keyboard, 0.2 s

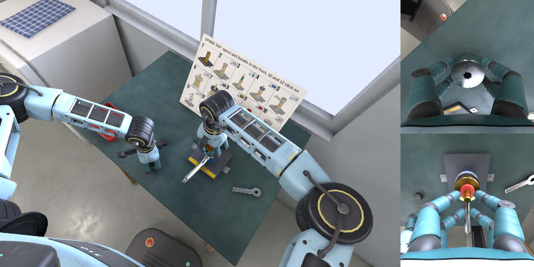R 62 627 299, 0 100 0, 79 0 -61, 22, tips 18 -19 131, 19 19 132, -19 11 129, -19 -11 129. L -142 731 289, 0 100 0, -31 0 95, 45, tips 19 31 131, 19 -30 131, -19 -30 131, -19 30 131. Base. Camera 757, 4 87 49, 100 -5 0

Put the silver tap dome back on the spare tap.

R> r2 z8 thumb 0 -5 0 index 0 5 0 middle 0 6 0 ring 0 -6 0 L> x17 thumb 0 -1 1 index 0 -5 1 middle 0 -2 1 ring 0 2 2
